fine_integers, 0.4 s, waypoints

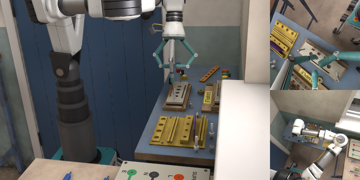R 475 -133 80, 0 -34 -94, 0 94 -34, 8, tips 0 0 200, 13 8 146, -14 8 146. Base. Camera 668 -1287 569, -25 88 -41, 97 25 -7
47535,-13281,8029,-69,30912,-5463,836,0,32,19980,1345,789,14638,-1368,797,14602,0,0,0

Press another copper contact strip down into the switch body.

47092,-13001,7213,-76,30911,-5434,861,0,70,19981,1350,800,14628,-1373,808,14592,-4,-7,1
